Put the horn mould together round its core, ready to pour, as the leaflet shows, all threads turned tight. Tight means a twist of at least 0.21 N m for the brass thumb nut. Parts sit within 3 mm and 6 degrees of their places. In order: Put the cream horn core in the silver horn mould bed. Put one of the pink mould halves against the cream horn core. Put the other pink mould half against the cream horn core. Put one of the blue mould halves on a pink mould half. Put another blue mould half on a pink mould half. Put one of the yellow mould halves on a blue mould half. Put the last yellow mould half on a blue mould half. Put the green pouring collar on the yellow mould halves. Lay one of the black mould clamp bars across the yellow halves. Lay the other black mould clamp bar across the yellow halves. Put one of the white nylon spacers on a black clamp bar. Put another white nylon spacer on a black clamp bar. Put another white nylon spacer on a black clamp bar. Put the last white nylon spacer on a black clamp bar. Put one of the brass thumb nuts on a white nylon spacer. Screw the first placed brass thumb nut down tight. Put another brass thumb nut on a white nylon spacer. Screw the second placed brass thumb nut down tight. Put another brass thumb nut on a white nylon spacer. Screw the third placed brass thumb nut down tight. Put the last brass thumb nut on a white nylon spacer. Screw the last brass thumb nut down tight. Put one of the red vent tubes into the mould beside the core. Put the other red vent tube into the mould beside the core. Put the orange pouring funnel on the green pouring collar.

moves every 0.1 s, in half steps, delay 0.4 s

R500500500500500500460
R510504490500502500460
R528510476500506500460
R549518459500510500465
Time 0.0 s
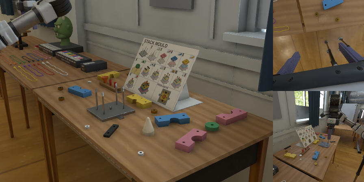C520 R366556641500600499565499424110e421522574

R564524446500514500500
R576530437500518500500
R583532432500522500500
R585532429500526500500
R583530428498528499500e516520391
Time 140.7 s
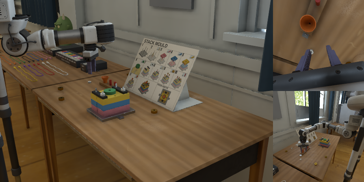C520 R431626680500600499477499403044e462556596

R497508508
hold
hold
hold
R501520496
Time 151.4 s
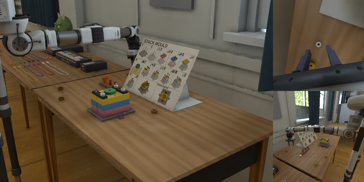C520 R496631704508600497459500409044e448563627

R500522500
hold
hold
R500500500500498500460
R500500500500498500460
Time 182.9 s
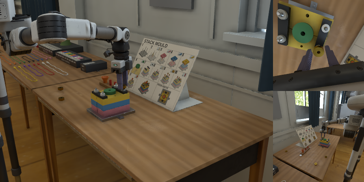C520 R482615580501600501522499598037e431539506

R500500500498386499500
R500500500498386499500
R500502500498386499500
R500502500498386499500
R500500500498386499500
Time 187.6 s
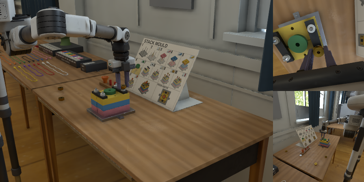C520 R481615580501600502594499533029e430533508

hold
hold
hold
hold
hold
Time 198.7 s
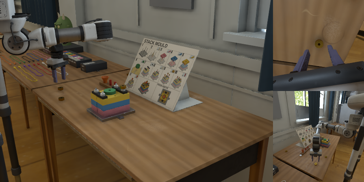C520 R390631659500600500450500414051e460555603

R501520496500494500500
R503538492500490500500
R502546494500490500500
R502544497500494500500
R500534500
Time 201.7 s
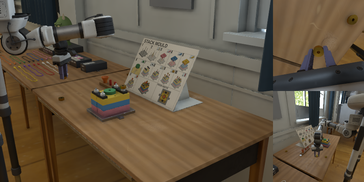C520 R402621648500600501476501403028e464547582

R571476421500458500500e466492368
R566482417500456500500e457502369
R565484416500456500500
R562488414498458499500
R561490411498460499500
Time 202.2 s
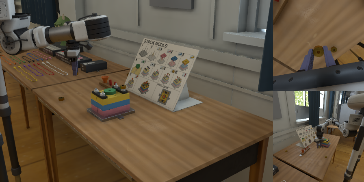C520 R422613629499600500512500401028e460544547

R558492408498460499500
R556492407500462500500
R555494406500466500500
R552496409498468499500
R546498417498474499500
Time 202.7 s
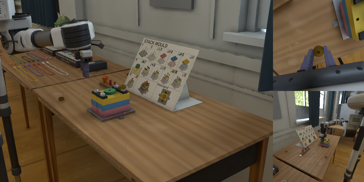C520 R439610606499600500548501412028e443547516

R537498430498480499500
R528500448500488500500
R518500466500492500500
R508500483
hold
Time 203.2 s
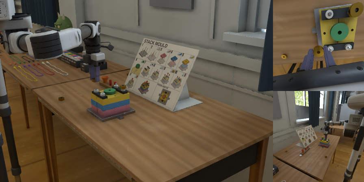C520 R451609586499600501568501426028e426550500

hold
hold
R495506494
R489512489
R489514489
R492512491
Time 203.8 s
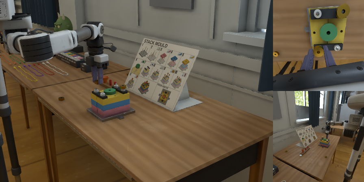C520 R454609580499600501571501430028e420551496

R496510495499500502500
R498508499
R500508500
R500508500
R500508500
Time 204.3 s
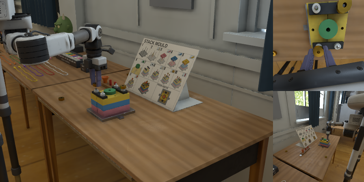C520 R452612577499600501571501430028e417553494

R502506501500508500500
R502504501500544500500
R502502501500586500500
R502502501500608500500
R503502500500612500500e500496503
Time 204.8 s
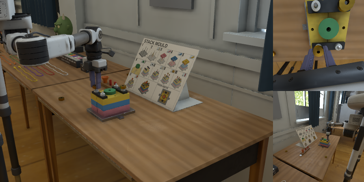C520 R451614577498600500571501430027e417554494

R503502500499612502500
R503502500499612502500
R503502500499614502500
R503502500497614500500
R503502500497612500500
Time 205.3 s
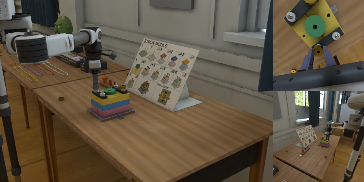C520 R451614578499600501498501400027e416552494

R501502498499612502500
R501502498499612502500e502492504
R501502498499612502500
R501502498499614502500
R501502498499614502500
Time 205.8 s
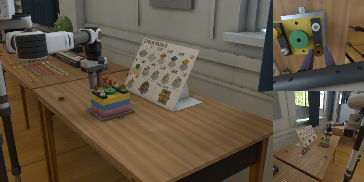C520 R451614578499600501414500449027e416548494

R501502498499612502500
R501502498500612503500
R501502498500614503500e500490503
R500502500500614503500
R500502500500612503500
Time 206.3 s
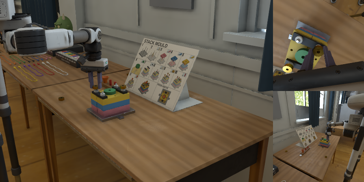C520 R452614578500600501411500546027e416545495

R500502500500612503500
R500502500499612502500
R500502500499610502500e500488500
R500502500500610503500
R500502500499612502500
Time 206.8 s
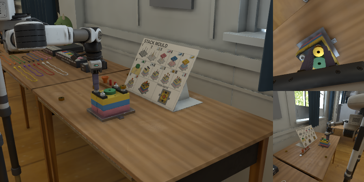C520 R452614578499600500483499599027e416541495

R500502500499612502500
R502502501499608502500
R502502501499594502500
R502502501500576500500
R502502501500544500500
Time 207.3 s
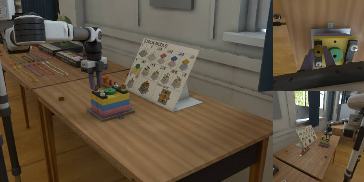C520 R452614577499600500581500559027e416536496

R502502501502516501500
hold
R502502501500500500500
hold
hold
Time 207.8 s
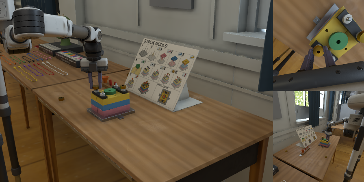C520 R451614577499600500600501497027e415532497

R500500500500500500500
hold
hold
hold
R500500500500500500510
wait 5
R500500500500496500500
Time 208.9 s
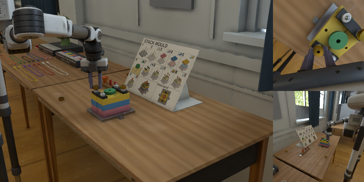C520 R451614577499600500600501496028e415532497

R502500501500462500500
R502502501500418500500
R502502501500392500500
R500500500500386500500
R500500500500386500500e502524494
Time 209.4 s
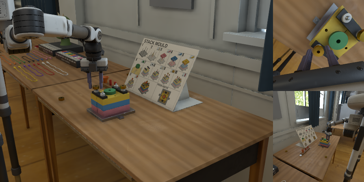C520 R452614577499600500600501507037e415533497

R500500500500386500500
R501500498500386500500
R500500500500386500500
R500500500500386500500
R500500500500386500500
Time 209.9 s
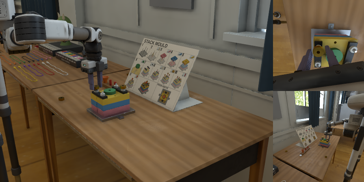C520 R452614578499600500547500588037e416538496

R500500500501386498500
R500500500501386498500e500522497
R500500500500386500500
R500500500500386500500
R500500500500386500500
